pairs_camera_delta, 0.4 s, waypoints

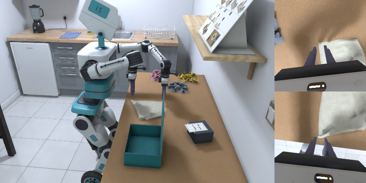R -34 7 1682, -1 88 47, -11 46 -88, 33. L 199 38 1684, -1 88 47, -10 47 -88, 33. Base. Camera 1673, 0 -88 -47

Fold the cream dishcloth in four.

R: position x=+18 y=+5 z=+1 | L: position x=+0 y=+36 z=+16 rotation rx=-0.1 ry=+0.1 rz=-0.1
